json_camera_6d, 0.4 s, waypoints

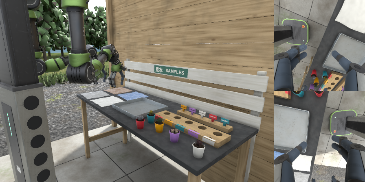R -133 -48 1218, 1 97 25, -61 20 -77, 65, tips 0 -42 145, 12 40 146, -12 40 146. L -276 -74 1324, 1 97 25, 61 -21 77, 65, tips 0 42 145, 12 -41 146, -12 -41 146. Base. Camera 1320, -1 -97 -25
{"right": {"position": [-0.133, -0.048, 1.218], "rotation": [0.794, 0.149, -0.589, -0.607, 0.203, -0.768], "gripper": 0.065, "thumb": [0.000, -0.042, 0.145], "index": [0.012, 0.040, 0.146], "middle": [-0.012, 0.040, 0.146]}, "left": {"position": [-0.276, -0.074, 1.324], "rotation": [-0.794, -0.148, 0.589, 0.607, -0.207, 0.767], "gripper": 0.065, "thumb": [0.000, 0.042, 0.145], "index": [0.012, -0.041, 0.146], "middle": [-0.012, -0.041, 0.146]}, "base": [0.000, 0.000, 0.000]}

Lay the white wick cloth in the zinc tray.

{"right": {"position": [-0.133, -0.048, 1.219], "rotation": [0.794, 0.147, -0.589, -0.607, 0.202, -0.768], "gripper": 0.065, "thumb": [0.000, -0.042, 0.145], "index": [0.012, 0.041, 0.146], "middle": [-0.012, 0.041, 0.146]}, "left": {"position": [-0.276, -0.074, 1.325], "rotation": [-0.794, -0.146, 0.590, 0.607, -0.205, 0.767], "gripper": 0.066, "thumb": [0.000, 0.042, 0.145], "index": [0.012, -0.041, 0.147], "middle": [-0.012, -0.041, 0.147]}, "base": [0.054, 0.103, -0.066]}
